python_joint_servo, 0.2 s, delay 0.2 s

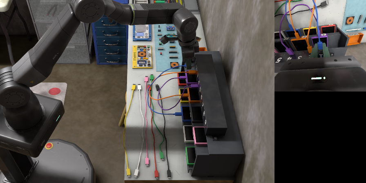R joints -39 54 48 -4 69 23, 653 380 192, 16 5 -99, -30 96 0, 15. Torso joints 485. Camera 757 -610 1158, -21 62 -76, 95 32 0
arm.servo_j([-0.682, 0.951, 0.836, -0.067, 1.196, 0.401])
arm.gripper.move(0.015)
torso.move(0.485)

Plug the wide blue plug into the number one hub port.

arm.servo_j([-0.677, 0.973, 0.794, -0.065, 1.216, 0.395])
arm.gripper.move(0.000)
